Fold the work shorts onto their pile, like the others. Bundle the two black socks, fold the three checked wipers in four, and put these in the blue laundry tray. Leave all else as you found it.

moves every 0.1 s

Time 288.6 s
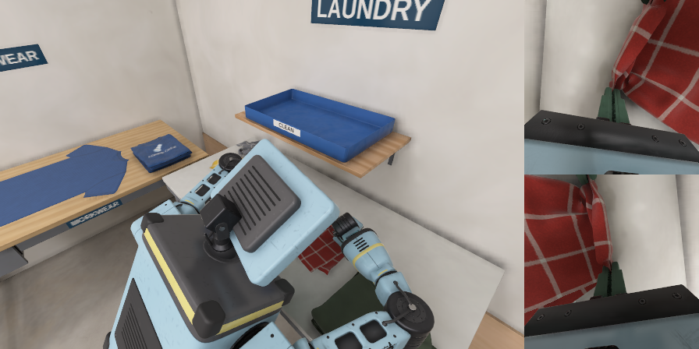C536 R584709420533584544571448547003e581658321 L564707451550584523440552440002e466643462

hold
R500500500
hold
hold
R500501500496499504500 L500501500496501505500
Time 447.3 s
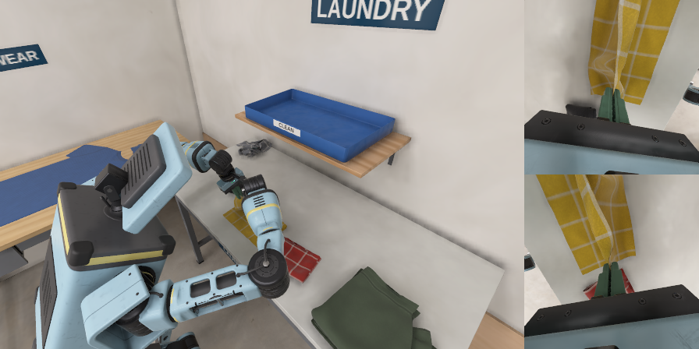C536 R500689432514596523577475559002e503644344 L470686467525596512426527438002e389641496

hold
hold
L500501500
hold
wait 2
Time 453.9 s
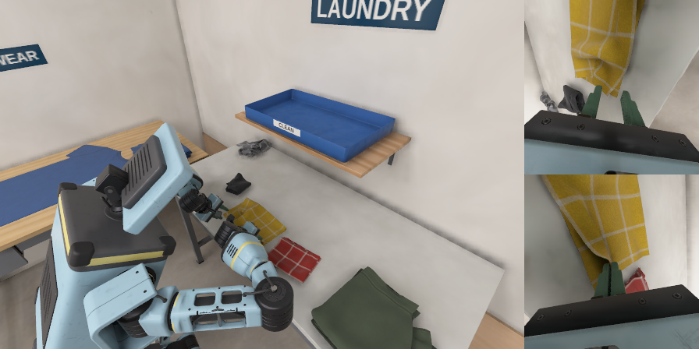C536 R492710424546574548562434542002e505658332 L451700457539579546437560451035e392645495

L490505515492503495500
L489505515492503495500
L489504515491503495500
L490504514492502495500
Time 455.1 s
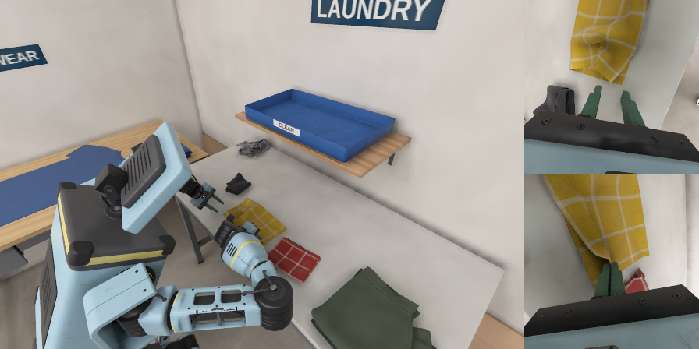C536 R492710424547574548562434542002e505658332 L445702470557581514439553441035e356653510

L502498507491508493500
L504499504496511496500
L505499503501514497500
L504500502505515498500
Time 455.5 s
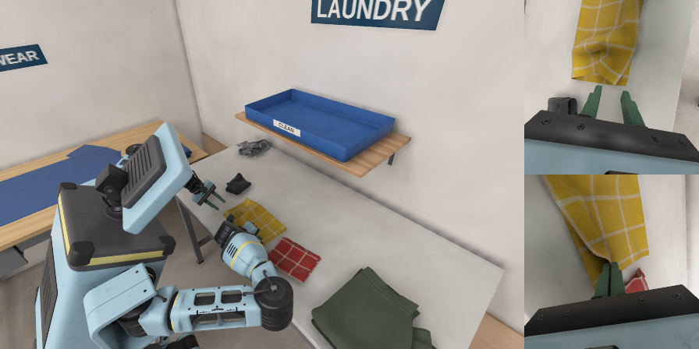C536 R492710424547574548562434542002e505658332 L446702472563578500433554450035e347655511

L503501502506515498500
L504501502506515498500
L503501501506516498500
L503501501506516498500
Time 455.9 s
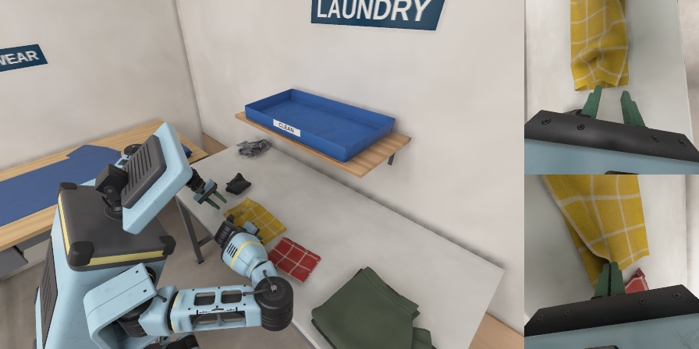C536 R492710424547574548562434542002e505658332 L448702472564576493425560473035e344655511

L503501501507515498500e498495500
L504501502507515498500
L504502501506516499500
L503503501506516499500
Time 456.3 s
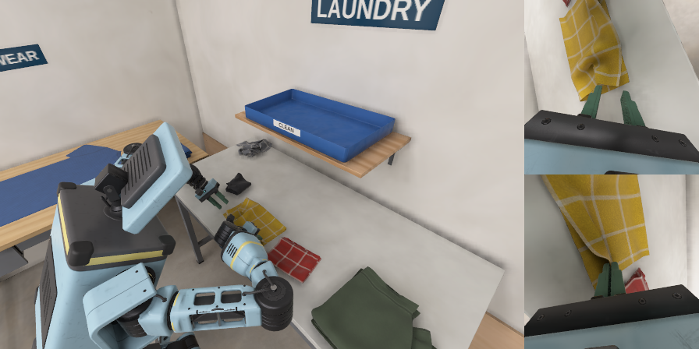C536 R492710424547574548562434542002e505658332 L449703473563576485423563497035e344653511

L503503501506515498500
L504503501506515498500
L504504501507516499500
L505504501506515498500
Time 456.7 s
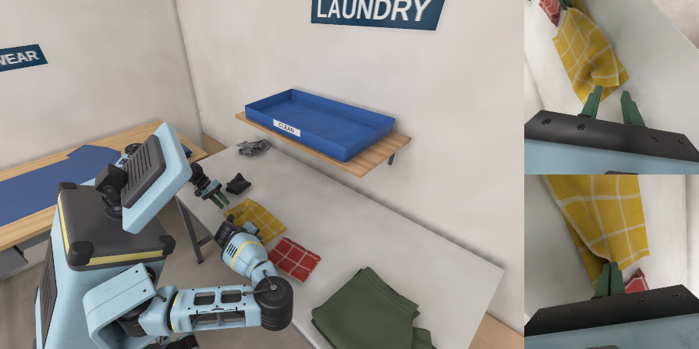C536 R492710424547574548562434542002e505658332 L451705473560577478426564521035e346654511

L507507500504511499500
L509509498503507499500
L507506498
L503502499501501500500
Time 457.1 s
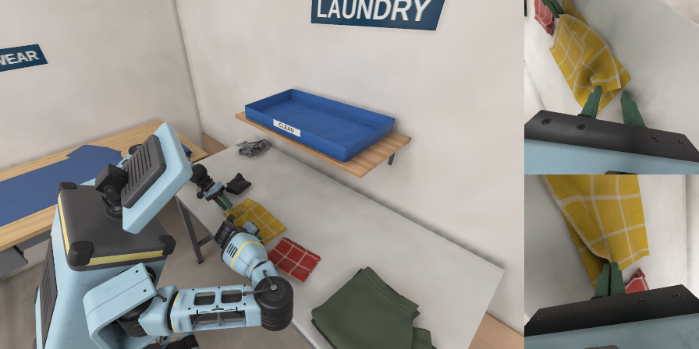C536 R492710424547574548562434542002e505658332 L454707473559577475430564530035e349655511

L500500500
hold
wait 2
L503500500
L505501500499500500500
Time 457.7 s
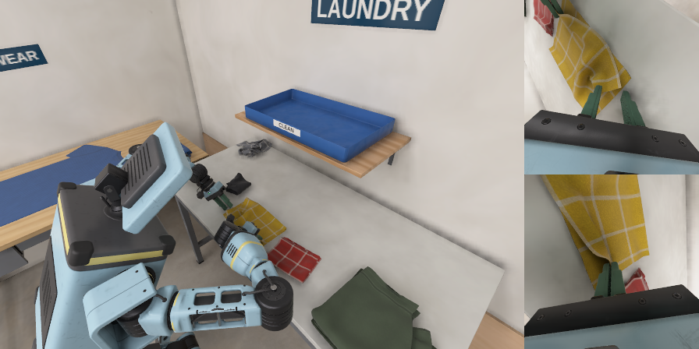C536 R492710424547574548562434542002e505658332 L454707473559577475430564531035e350655511

L506501499
L506500498e506497500
L507500498e509496499
L507500498
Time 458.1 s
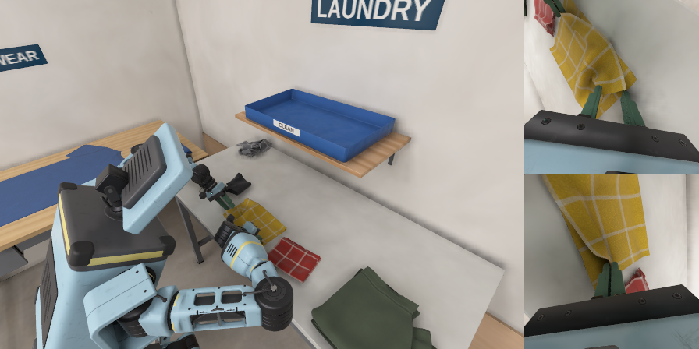C536 R492710424547574548562434542002e505658332 L457708472559577474430564530035e353654511

L506499497
L506500497
L506499498
R500500500 L506499498
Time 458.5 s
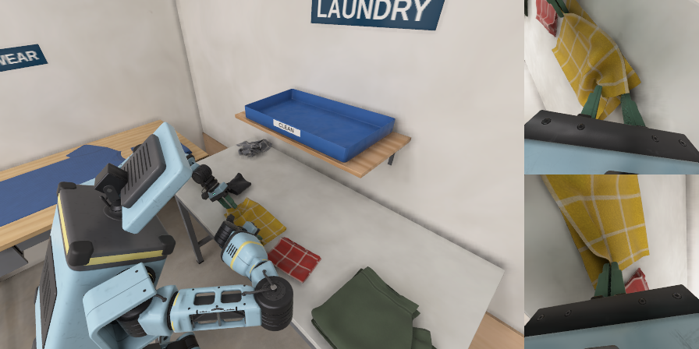C536 R492710424547574548562434542002e505658332 L460707471559577474430564530035e356654510

hold
L501500499
hold
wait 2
L499501499500500500476
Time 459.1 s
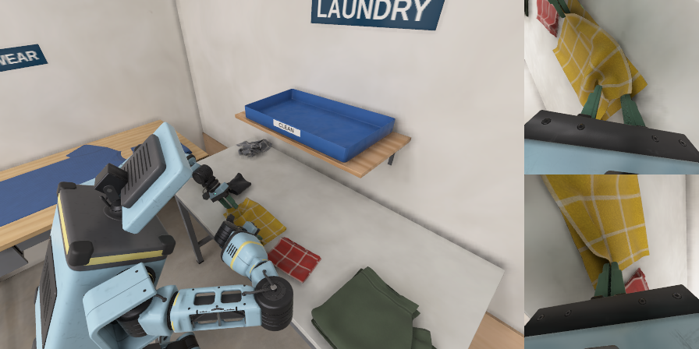C536 R492710424547574548562434542002e505658332 L461707470559577474430564530035e357654510

L497501499500500500465
L496501500
L496501501
L496501501
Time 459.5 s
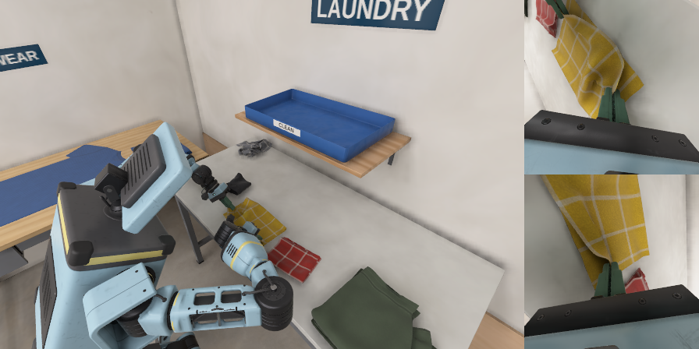C536 R492710424547574548562434542002e505658332 L459708470559577474430564530002e355655510

L497501501
L498501501
hold
hold
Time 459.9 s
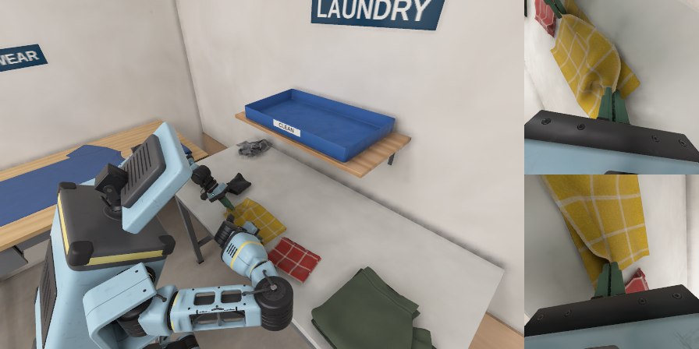C536 R492710424547574548562434542002e505658332 L458708471559577474430564530002e354655510

hold
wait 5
R502489502498499503500 L498490502498496503500
R505477504495499506500 L497479505496493506500
R507473505494499508500 L497475506495492508500
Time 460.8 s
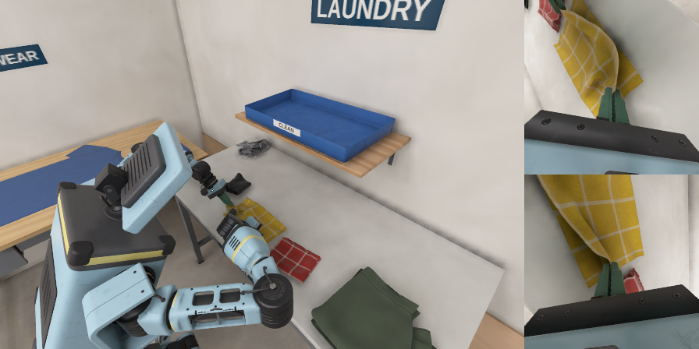C536 R494704425542579545566439545002e505654332 L458702472556579475424561523002e354652510

R508474506494499508500 L498476505494492508500
R509475507495499506500e500491502 L502476507495493507500e506484498
R509475508495500505500e498483507 L504477508496494507500e506489499
R511477509495500505500 L507476509496494507500
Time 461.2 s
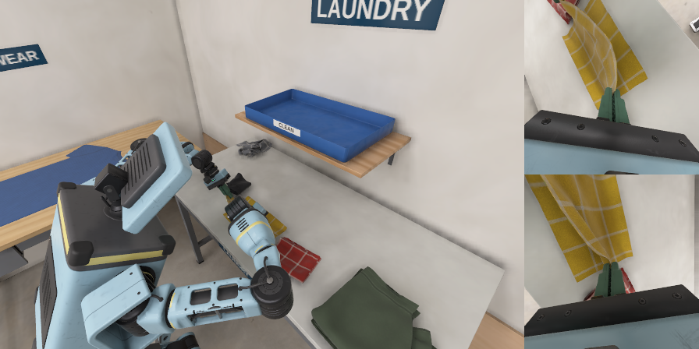C536 R498693428534586539571449550002e505647334 L459692475550583475416554510002e356647510

R512475511495499505500 L509477511496494507500
R513477511495499505500 L511477512497494507500e517482494
R513478512496499505500 L512479513497494507500
R514479512496500505500 L513479514497497506500
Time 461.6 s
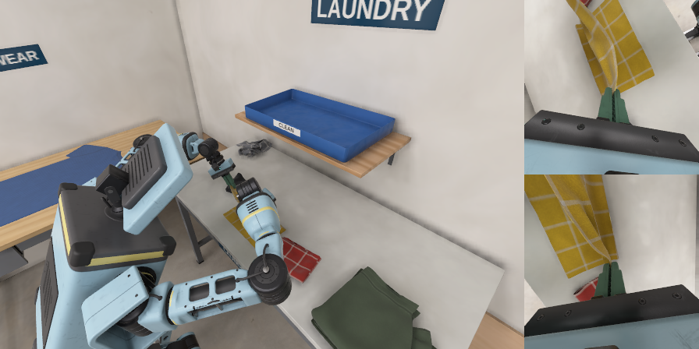C536 R504683433526591534574459554002e504642339 L463682480543587475411545500002e363641508

R515480513497500504500 L514480514497499504500
R515482514497500503500e494487517 L515482514497500504500
R516482515497499503500 L516483515497500504500
R517482516497499503500 L518483516497500504500
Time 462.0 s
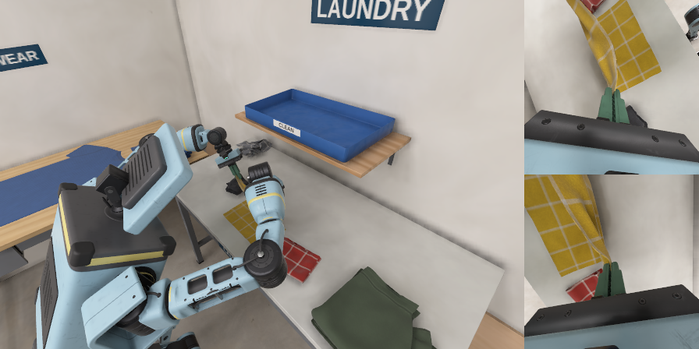C536 R511675439520593529575466556002e501637346 L470674487538588470408539498002e372639504

R516485515497500504500 L518485516497499503500e525494489
R510491509498500502500 L511492510498499502500e515493492
R503497503 Le504496497
L500500500
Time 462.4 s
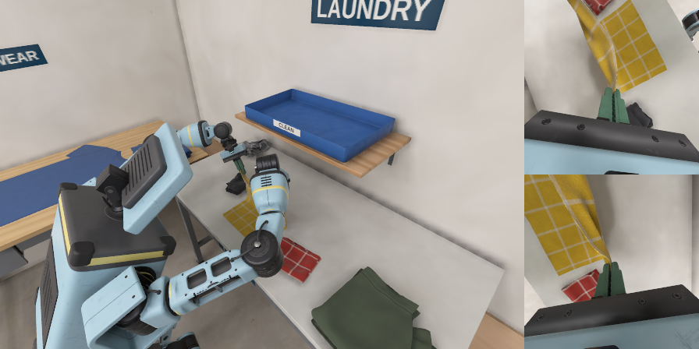C536 R514672442518595527576469557002e499636353 L474671490535588468407536496002e379637501

L500498500
hold
hold
hold
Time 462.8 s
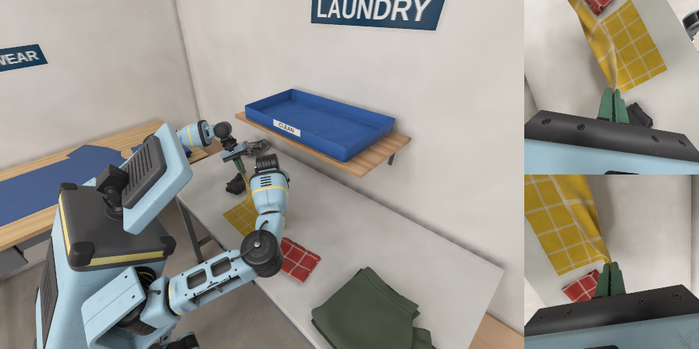C536 R514672442518595527576469557002e499636353 L474671490536588468407537497002e379636501

hold
hold
hold
R495506494501500498500 L494506496502500498500
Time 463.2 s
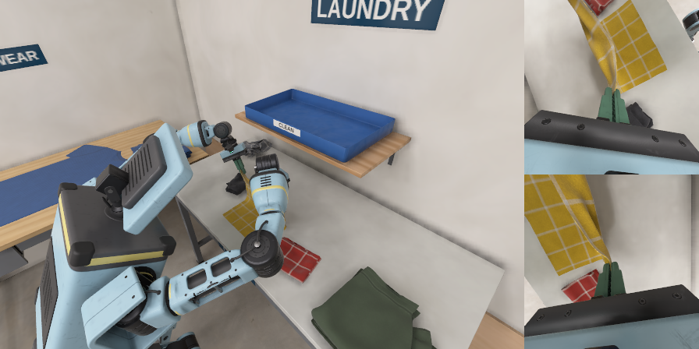C536 R514672442518595527576469557002e499636353 L474671490536588468407537497002e379636501

R489512488503500496500 L488512491503501496500
R486514486504501496500 L485514489504501496500
R486514486504501496500 L486514489504500496500
R487516487504500496500 L486514489504500495500
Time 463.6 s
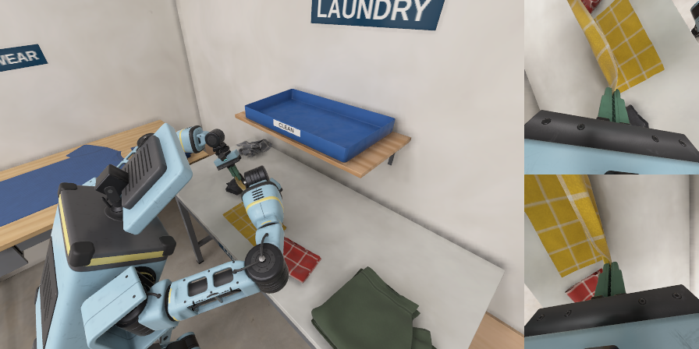C536 R508678436525591533574460554002e502638344 L468677485542587474410544500002e370639505

R487516487504500496500 L486515489504500495500
R487516487504501495500 L486515489504500495500
R487515488505501495500 L487516488504500495500
R488516488504501495500 L488516489504500495500
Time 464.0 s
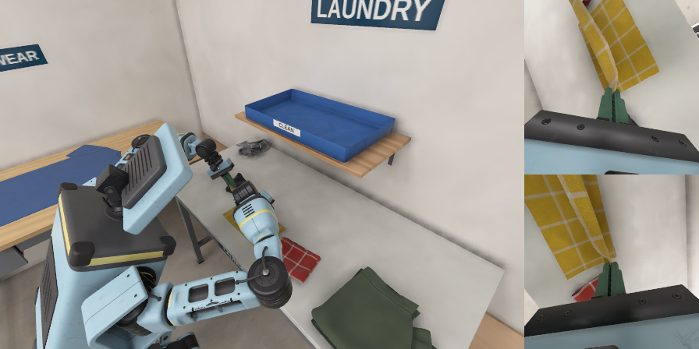C536 R502685431532586539571451550002e504642336 L462684480549585480414551503002e361641508

R489518488504501495500 L488517489505500495500e485503503
R489518489505501494500 L489517490505500494500e484503503
R490518490505501494500 L490517490504500494500e485505503
R490520490504500495500 L490519491504500495500
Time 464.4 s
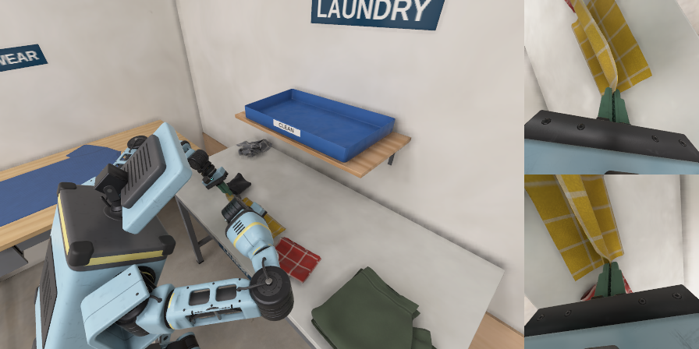C536 R497693426540580544567441546002e505645332 L457691476556581485419558506002e354643510

R491520491504500495500 L491520491504501495500
R492521492504501495500 L491521492504501495500
R493521492504501495500 L492521493504500496500
R493522492504501496500 L493521493503500497500
